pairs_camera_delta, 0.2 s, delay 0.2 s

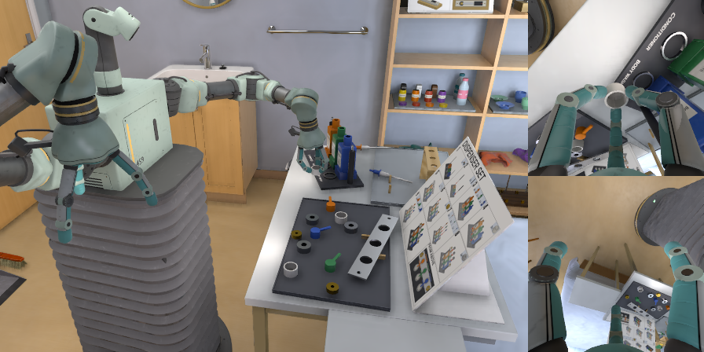R -266 47 695, 2 88 47, 29 -46 84, 142, tips 0 -82 147, 71 41 147, -71 41 147. L 178 -30 1466, 21 85 49, 34 -53 78, 31, tips 0 24 146, 20 -12 146, -20 -12 146. Base. Camera 1537, -2 -88 -47

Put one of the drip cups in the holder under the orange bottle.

R: position x=+0 y=+0 z=+0 thumb thumb_x=+0 thumb_y=+0 thumb_z=+0 | L: position x=+17 y=-53 z=+97 rotation rx=+0.3 ry=+1.0 rz=+0.2 grip=-15 thumb thumb_x=+0 thumb_y=-9 thumb_z=-3 index index_x=-11 index_y=+7 index_z=-5 middle middle_x=+11 middle_y=+7 middle_z=-5 | base forward=+0 left=+0 turn_left=+0.0
